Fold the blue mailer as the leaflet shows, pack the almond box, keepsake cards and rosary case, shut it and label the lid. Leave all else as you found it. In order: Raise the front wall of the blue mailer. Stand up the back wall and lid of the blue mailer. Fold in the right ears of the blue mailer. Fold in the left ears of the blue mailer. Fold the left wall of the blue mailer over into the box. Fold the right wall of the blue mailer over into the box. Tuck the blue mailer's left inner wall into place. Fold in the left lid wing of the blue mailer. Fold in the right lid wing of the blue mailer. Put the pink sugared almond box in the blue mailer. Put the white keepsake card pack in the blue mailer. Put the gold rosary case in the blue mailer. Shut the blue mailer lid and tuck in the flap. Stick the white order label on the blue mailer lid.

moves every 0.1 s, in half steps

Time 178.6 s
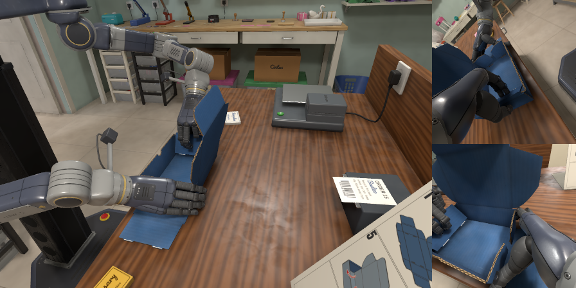C531 R469601372516571569597500477096t513463605i521630607m504630608r488631605l470623586e361589334 L477594416500600500521500598021t515473624i523438624m506435624r490457556l478458551e449542509

R500498512t503513511i501499501m500488510r500487510l502488511
R502498511t503512510i501500501m500488510r500487510l501488510
R503498507t504512509m500488509r500488508
R503498505t505511508m500494504r500494504l499499501
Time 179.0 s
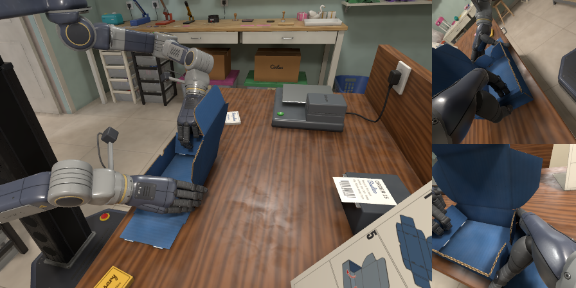C531 R469600372515571569598501478096t510468611i519631606m504617620r488616617l473607600e362589333 L477594416500600500521500598021t515473624i523438624m506436624r490457556l478458551e449542509

R503496505t505502503i502498502m500499500r499500500l499507495 Li499508498m500509497
R504496503t505503501i502494504m500497500r499505497
R504496501t505502500m500496500r500503498
R502496500i501495503 Lt505468487
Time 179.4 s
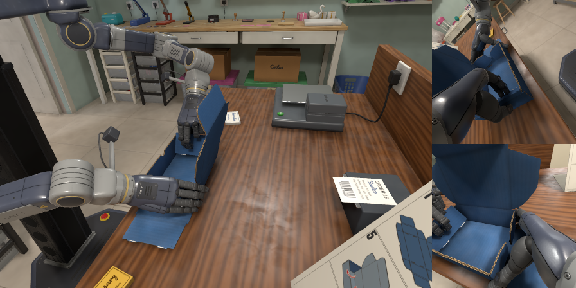C531 R470600371515571569598500479096t511471613i519629607m504617620r487617616l472613596e363588331 L477594416500600499521501598021t515472624i523438624m506436624r490457556l478458551e449542509

R502496502i501497502m500495501
R502496502
Rt504500500i501496503m500493502
Rt504501501i501495503
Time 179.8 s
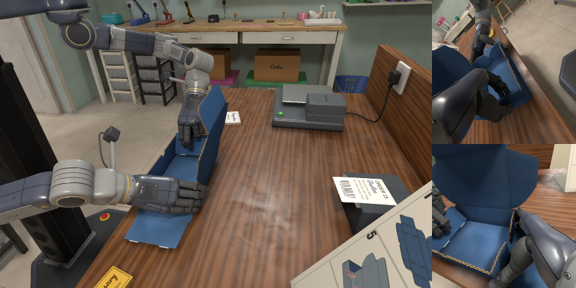C531 R471599371515571569598500479096t511473614i519629607m504618619r488617616l472614595e363588331 L477594416500600499521501598021t516472624i523438624m506436624r490457556l478458551e449542509

Rt504501501m499491502 L493502495502500500500
hold
Rt505503502i501495504
Rt505504502m500491502
Rt505505503m500490502 Lt502482495i499505499m500505498
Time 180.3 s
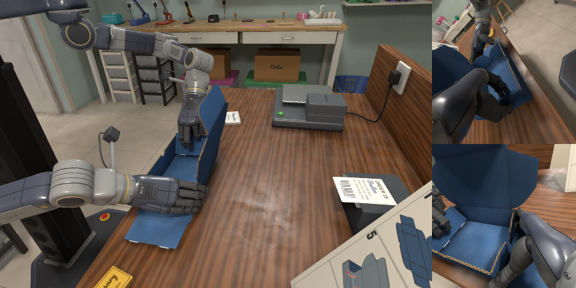C531 R471599371515571569598500479096t510473614i519628608m504618620r488617616l472614595e363588331 L477594416500600500520500598021t516472624i523438624m506436624r490457556l478458551e449542509

Lt500498500i500501500m500501500
Rt505506503i501493504m499489502 Lt500501500i500499500m500499500
Lt501501499i500497500m500496500
Rt504507503m499489502 Lt501501499i500495500m500495500
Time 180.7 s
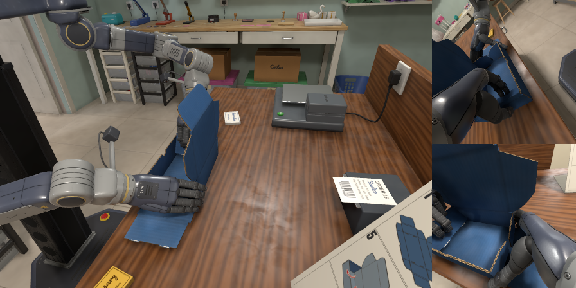C531 R471599371515571569598500479096t512474614i520622612m504616620r488617616l472614595e363588331 L476594416500600500521500598029t514478624i523436625m506434624r490457556l478458551e449542508

Rt503510505i501494504m499488504r500497502l500497502 Lt501504499i500492500m500492500r500501502l500501501
R498498500500504500500m499487504 Lt502512500i500482500m500485501r500502504l501502503
Rt501510505i500495504m499485505r500497502l500497502 Lt502519500i500475500m500481502r500503505l501502506
R498500500t499510504m500486503 Li500479499m500487501r500501506l500500504
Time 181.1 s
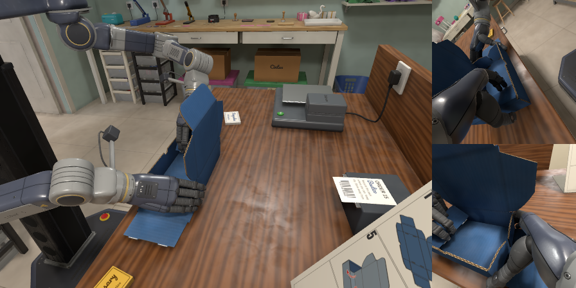C531 R471599371516571569597500478096t515475616i520620614m504615622r488614618l472610598e363588331 L476594415500600500521500598065t516494624i523412625m506415625r490460561l479460555e449542508

Rt497510504i501496502 Lt500506500i500493500m500494500l500501502
Lt499499500i500502501r500499503l500500502
Rt496508503i502494503m500485503r500496501 Lt499497500i500504501r500500502
L500496502496500501500l500500502
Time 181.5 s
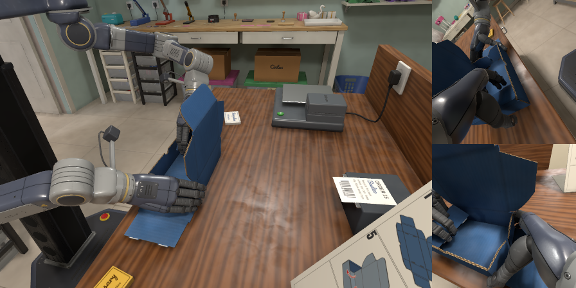C531 R471599371516571569597500477096t513476617i521620613m505616621r488613618l472610598e363588332 L476594415500600500521500598069t515495624i523411625m506412625r490459565l478460558e449542508

Rt496507502m500484503 L502492502486502501500r500501501
L504490503479504502500r500500501
L504490503479504504500l501500501e482526507
L504490503477504506500e481528507
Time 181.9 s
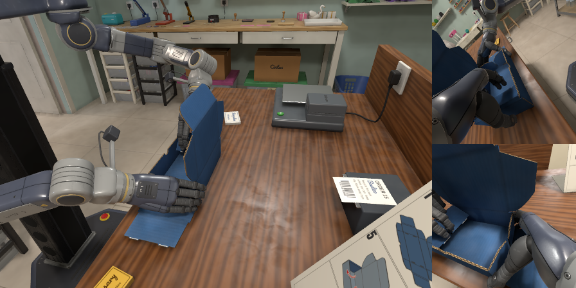C531 R471599371516571569597500477096t513477617i521620614m505616621r488612618l472610598e363588332 L477592415497599485523516596068t515495624i523411625m506412625r490459566l479460559e446547510

L501488504470502507500e472540507
L501484506466500508500
L501484508468500508500
Rr500496501 L502486513473500505500
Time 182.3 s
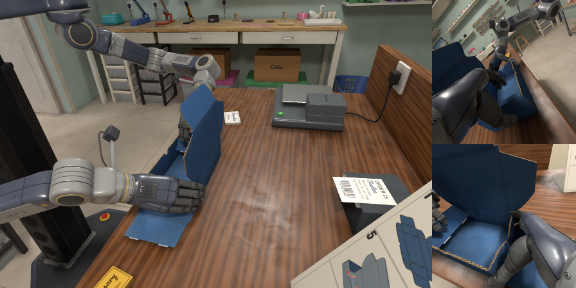C531 R471599371516571569597500477096t513477617i521620614m505616621r488612618l472610598e363589332 L478589416491592461522540589068t515495624i523411625m506412625r490459566l479460559e438557512

L501484514481500505500
L501484518487500504500
L502486521489500502500
L503490519492500501500
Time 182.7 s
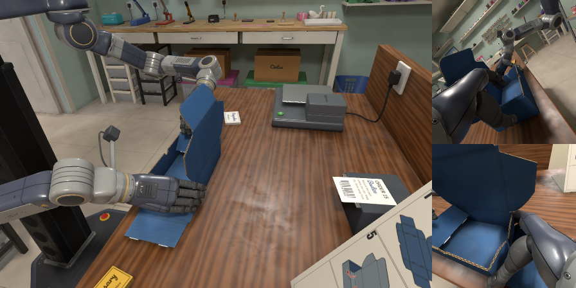C531 R471599371516571569597500477096t513477617i521620614m505616621r489611618l472610598e363589332 L479585420489587452521550584068t515495624i523411625m506412625r490459566l479460559e434561513

L500494510
L498498502
Ri502493503m500483503
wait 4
L498498502
hold
Ri502495503r499496502
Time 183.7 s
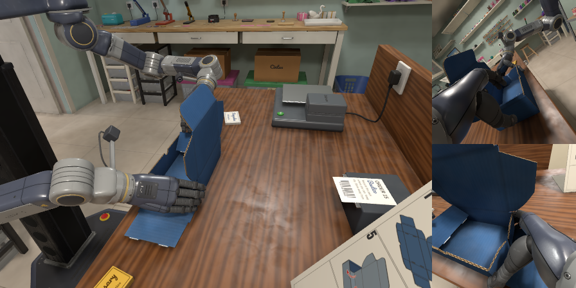C531 R471599371516571569597500477096t513476617i521620614m505616621r489611619l472610598e363589332 L479585421489586451521550584068t515495624i523411625m506412625r490459566l479460559e433562513

hold
L498500500t500496500i500503500m500503500
L505504495502504500500t500494500i500505500m500505500e517488495
L512510488504508501500t500494500i500505500m500505500
L509510485506506499500t500495500i500505500m500505500
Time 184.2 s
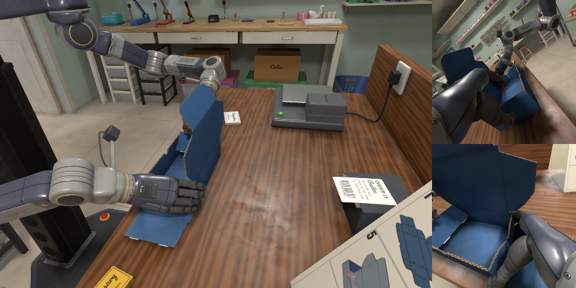C531 R471599371516571569597500477096t513476617i521620614m505616621r489611619l472610598e363589332 L480587419486587453524549584057t515489624i523416625m506417625r490459566l479460559e437560512

L501510484509502497500i500501500m500501500
L494510487509500496500t500490500i500504500m500504500r500500498l500500499
L494508489507498497500t500499500i500501500m500501500r499500500l500501500
L495504493504498499500i500501500
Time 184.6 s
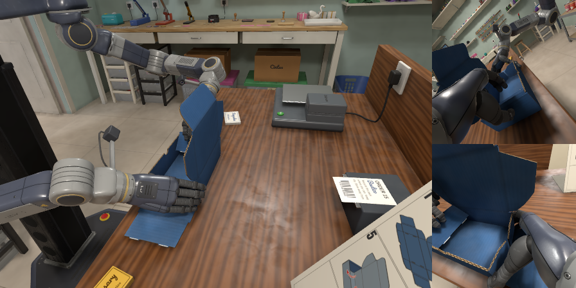C531 R471599371516571569597500477096t513476617i522620614m505616621r489611619l472610598e363589332 L480589416488590458524543587049t515484624i523420625m506420625r490460565l479461559e439559510

L498502498502500498500t500504500r500500501
hold
hold
L496502497511500498500t500497500i500503500m500503500
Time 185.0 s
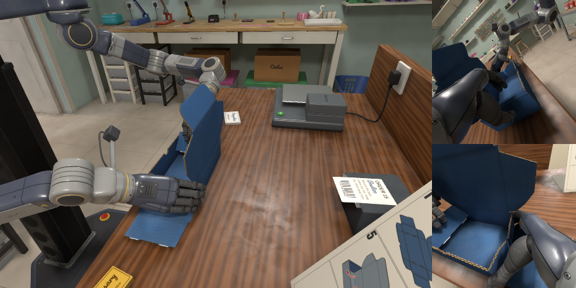C531 R471599371516571569597500477096t513476617i521620614m505616621r489611619l472610598e363589332 L480589416489591460525541588052t515486624i523420625m506420625r490460566l479461559e439558510

L495508493521500496500t500495500i500505500m500505500
L495514493523500494500t500495500m500505500
L499520496524500492500t500496500i501505500m500505500e523470496
L498516498524500492500t500496500i501505500m500505500e523466496
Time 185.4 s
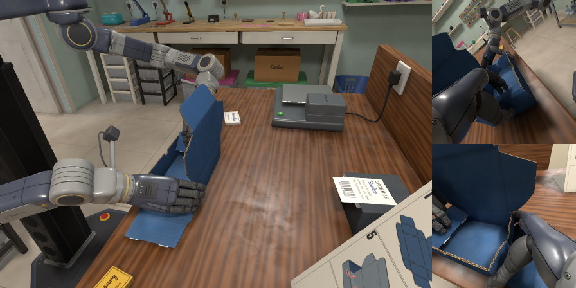C531 R471599371516571569597500477096t513476617i522620614m505616621r489611619l472610598e363589332 L480593416494597478527523594040t515481624i524426625m506426625r490460566l479461559e444553509

L498510502523500494500t500496500i500505500m500505500e523466494
L497508504523500494500t500502500i500505500m500499500e524464492
L499506504523500494500t500495499i499503499m500503499
L499506504515500495500t500494499r500500498l500499499
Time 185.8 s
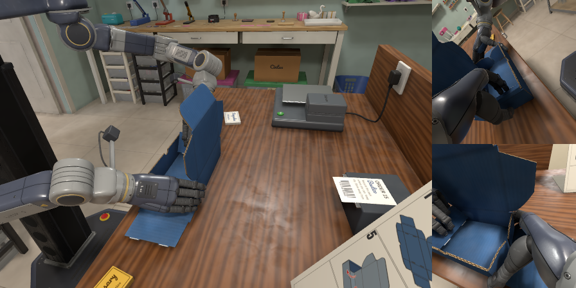C531 R471599371516571569597500477096t513476617i522620614m505616621r489611619l472610598e363589332 L480595417498600495527506596034t515478624i524429625m506429625r490460566l479461559e449545508

L499506504507500497500t500493499i499503499m500504499l500499498
L501504506504500499500i500503500r500500498
L501502506504500499500t500497500i500504500m500503500r500500498
Rt498507502i501493503r499497501 L499500506504500499500m500504500l501500499
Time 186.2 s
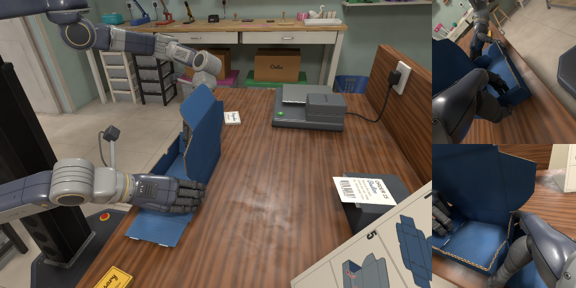C531 R471599371516571569597500477096t513476617i522620614m505616621r489611619l472610598e363589332 L480596418499600498527502596027t515472623i524431625m506431625r490460563l479460557e449543507

L499498506504500499500t500498500i500504500
L499498506504500499500t500498499i500505499m500504499l500500499
L499496504t500497500m500505499
L498496500t500498500
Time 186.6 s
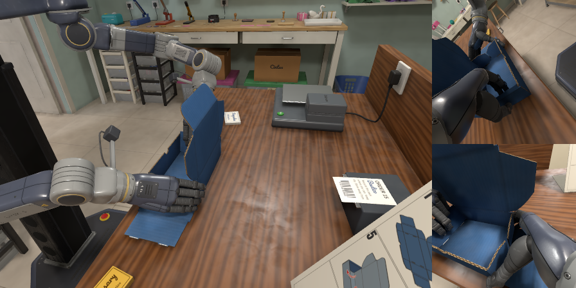C531 R471599372516571569597500478096t515476617i522619614m505616622r489611619l472610598e363589332 L481596419500600500527500596021t516469623i524433625m506433625r490460562l478460557e450542508

L498496498
Rt495508502m500483503 L498496498t500498500i499504500m500504499
Lt500496499i499505500m500504499
Lt500494499m500505499r500499499
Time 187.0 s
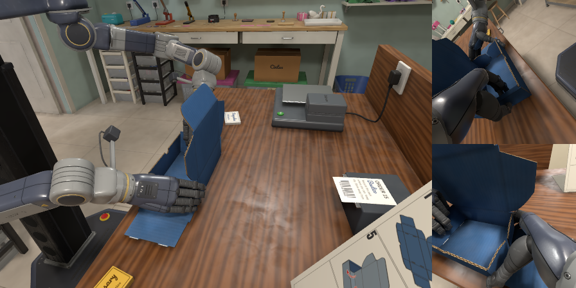C531 R471599371516571569597500477096t515476617i522619614m506616622r489611619l472610598e363589332 L481595418500600500527500596019t515469623i523435625m507435625r490460562l478460556e450542507

Lt500493498i500506498m500506498l501500499
Lt501492498i500506498
Lt501491497i499506498m499506498r500500499
Lt501491497i499506499l500499499
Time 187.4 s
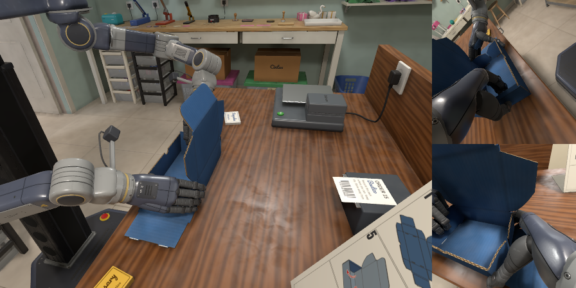C531 R471599371516571569597500477096t514477617i521619614m506616621r489611619l472610598e363588332 L481595418500600500527500596012t516465622i523439624m506439624r490459561l479460556e450542507

Lt501490497m499505499r499500499
Rt495508502i502493504 Lt501489497i500505499m500505499r499500499
Lt501488496i499506498m500505498l500500499
Lt501487496i499507498m500506498r500499499
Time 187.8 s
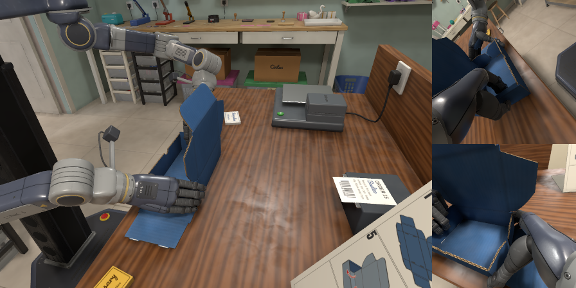C531 R471599371516571569597500477096t513477617i521620614m505616621r489611619l472610598e363588332 L481595418500600500527500596008t516464622i523441624m506441624r490459560l478459554e450542507

L496496499t501486496i499507498m500507498r500499499
L496494499t501485495i499508498r500499499l500500499
L498494500t502483494i499509497m500508497r500500499
L498494498t502481493i499510497m499509496r500500499
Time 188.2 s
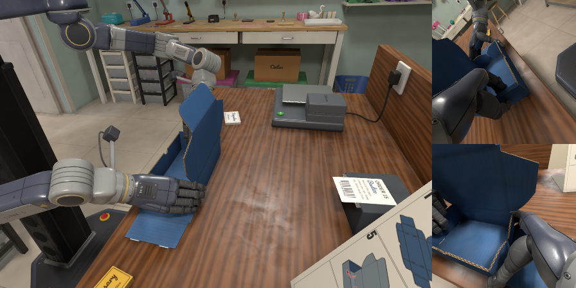C531 R471599371516571569597500477096t512477617i521620614m506616621r489611619l472610598e363589332 L480595419500600500527500596006t516463623i523442625m507442625r490458559l478460553e450542508

L498494498t502480492m499509496r500500499l501499499
Lt502479491i498511496m499510495r500499499
Lt502478491r500499499
Lt502477490i498511495m499510495r500500499l500500499
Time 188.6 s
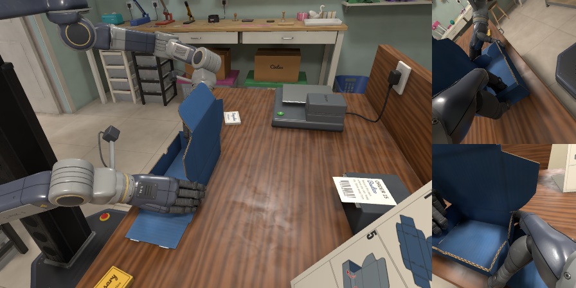C531 R471599371516570569597500477096t512477617i521620614m506616621r489611619l472610598e363589332 L480594418500600500527500596005t516463623i524443625m506442624r490457558l479459552e450541507

Rt498507502
Lt503475489i497512495m500511495r500500499
hold
hold
L498504498
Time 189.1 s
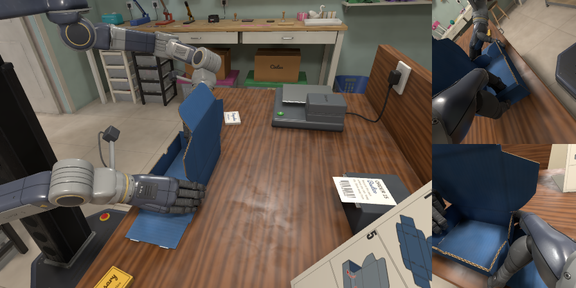C531 R471599371516570569597500477096t512477617i521620614m506616621r489611619l472610598e363589332 L480594418500600500527500596005t516462623i522442625m507442625r490458557l478459552e450541507

L498510498
L498512498
L498512498
L498512498t502475488i499513495m498512494r500499499l500499499
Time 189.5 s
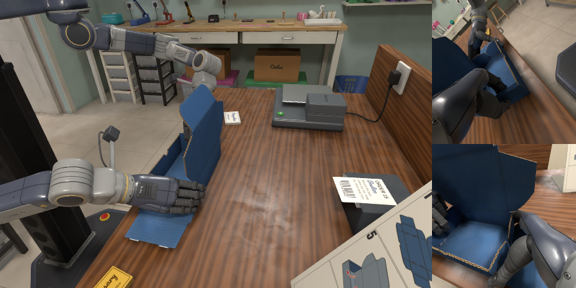C531 R471599371517571569597500477096t512477617i522620614m505616621r489611619l472610598e363589332 L481596418500600500527500596005t516462623i522443624m507443624r490458557l478459552e450543507

L499518496
L499522496
L499526496
L498526498
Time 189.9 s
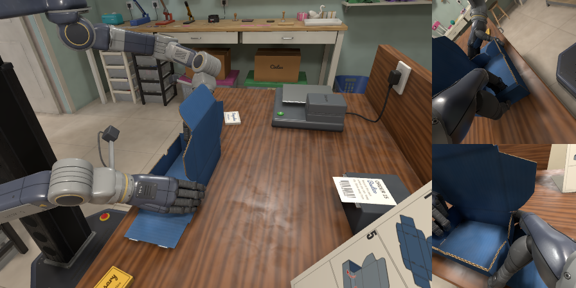C531 R471599371517571569597500477096t512477617i522620614m505617621r489611619l472610598e363588332 L480597418500600500527500596004t515464623i524445624m505445623r490457556l478458551e450544507

hold
hold
L500524500t503476490i498509496m500508496
L500526500t503479492i498507497m500507497
L500528500t502481493i498506498m500506498
